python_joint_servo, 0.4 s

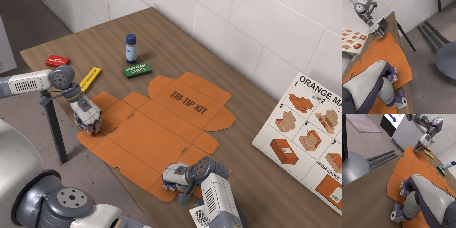R joints 62 76 -82 111 111 -54 -65, 413 -278 817, 0 0 -100, 7 100 0, 10, tips 16 16 107, 20 39 66, 6 43 74, -10 40 66, -22 39 60. L joints 41 42 -51 109 82 -75 -43, 442 101 817, 1 0 -100, 7 100 0, 11, tips 15 -17 107, 21 -42 64, 6 -43 75, -10 -40 66, -22 -39 60. Torso joints 644. Base. Camera -109 -531 1798, 60 33 -73, 54 -84 7
right.servo_j([1.084, 1.325, -1.427, 1.937, 1.932, -0.944, -1.130])
right.gripper.move(0.010)
right.move_thumb(0.016, 0.016, 0.107)
right.move_index(0.020, 0.039, 0.066)
right.move_middle(0.006, 0.043, 0.074)
right.move_ring(-0.010, 0.040, 0.066)
right.move_little(-0.022, 0.039, 0.060)
left.servo_j([0.722, 0.726, -0.888, 1.903, 1.436, -1.302, -0.756])
left.gripper.move(0.011)
left.move_thumb(0.015, -0.017, 0.107)
left.move_index(0.021, -0.042, 0.064)
left.move_middle(0.006, -0.043, 0.075)
left.move_ring(-0.010, -0.040, 0.066)
left.move_little(-0.022, -0.039, 0.060)
torso.move(0.644)
base.move(0.000, 0.000, 0.000)

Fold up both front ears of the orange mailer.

right.servo_j([1.084, 1.302, -1.428, 1.946, 1.915, -0.935, -1.096])
right.gripper.move(0.012)
right.move_index(0.021, 0.042, 0.064)
right.move_middle(0.006, 0.043, 0.073)
right.move_ring(-0.010, 0.040, 0.065)
right.move_little(-0.021, 0.039, 0.059)
left.servo_j([0.727, 0.700, -0.899, 1.899, 1.423, -1.301, -0.736])
left.gripper.move(0.012)
left.move_thumb(0.015, -0.016, 0.107)
left.move_middle(0.006, -0.043, 0.074)
left.move_little(-0.021, -0.039, 0.060)
torso.move(0.643)
